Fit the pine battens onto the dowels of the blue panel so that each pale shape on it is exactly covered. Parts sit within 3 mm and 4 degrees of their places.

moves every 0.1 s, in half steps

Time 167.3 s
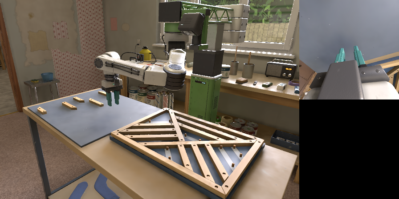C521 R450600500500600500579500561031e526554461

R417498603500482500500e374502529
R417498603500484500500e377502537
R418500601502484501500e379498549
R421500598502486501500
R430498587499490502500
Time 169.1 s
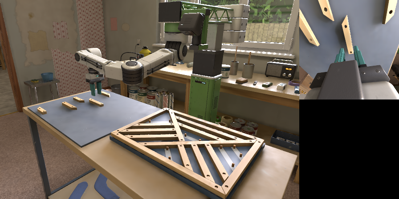C521 R421600537500600500567500574031e480554481

hold
hold
R495514506500500500505
R490532510
R488552511e493520512
R492560509
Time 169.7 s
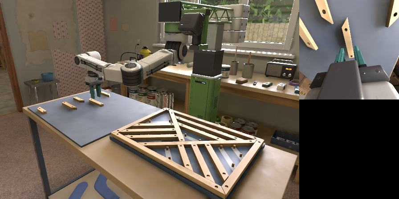C521 R419607538500600500567500574031e479557482

R496554505
R499538502
R500520500
hold
hold
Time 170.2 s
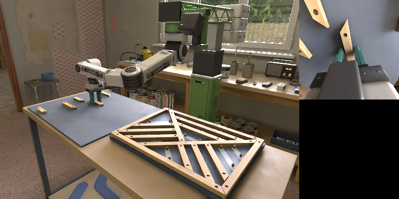C521 R418615539500600500567500574036e480561483

hold
hold
R500498500500500500464
hold
hold
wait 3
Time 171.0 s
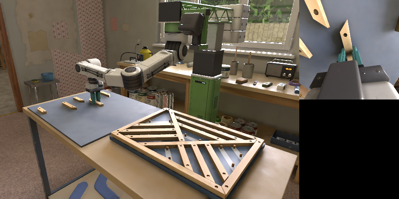C521 R418615539500600500567500574022e480561483

hold
hold
R500480500
R504456498
R518432484500496500500
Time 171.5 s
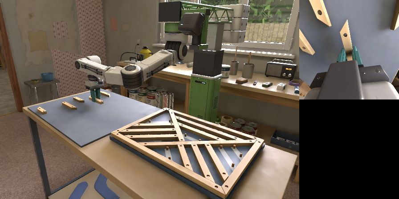C521 R419609538500600500567500574021e479559483

R539426465500488500500e532462464
R567448439500480500500e564472446
R590476421498472499500e598472430
R600494411501464498500e616480432
R603498411501460498500e627492441
